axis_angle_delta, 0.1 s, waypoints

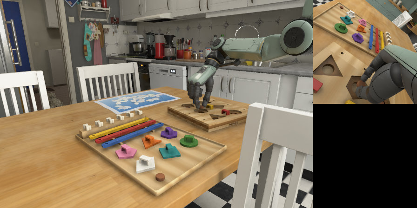R 508 -242 65, 0 1 -100, 62 78 1, 5, tips 21 38 149, 21 74 151, 8 52 85, -13 49 75. Camera 376 633 321, 34 -90 -28, -94 -35 -2

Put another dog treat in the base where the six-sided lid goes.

position: -0.1 -0.1 -1.7; rotation: -0.63 -0.13 0.76 0.7; gripper: 0.0; thumb: 0.1 0.3 -0.1; index: 0.1 -0.3 -0.2; middle: 0.0 0.0 0.1; ring: 0.0 0.0 0.1
